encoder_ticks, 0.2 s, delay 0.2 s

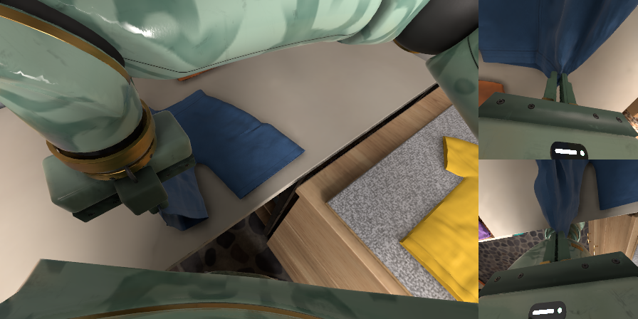R joints 112 -12 -82 108 -111 106 47, 247 123 288, -6 6 -100, 64 -76 -8, 2. L joints 81 50 -62 106 133 -139 -36, 490 275 215, -3 6 -100, -63 77 7, 8. Torso joints 261. Base. Head 5 60. Camera 165 6 559, 50 4 -87, 9 -100 0
3318,1915,1115,3280,788,3256,2586,2,2965,2616,1338,3253,3558,468,1636,8,261,0,0,2048,2106,2732

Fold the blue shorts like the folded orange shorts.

3302,1997,1136,3316,805,3247,2546,0,3017,2576,1285,3215,3587,435,1674,5,261,0,0,2048,2107,2732
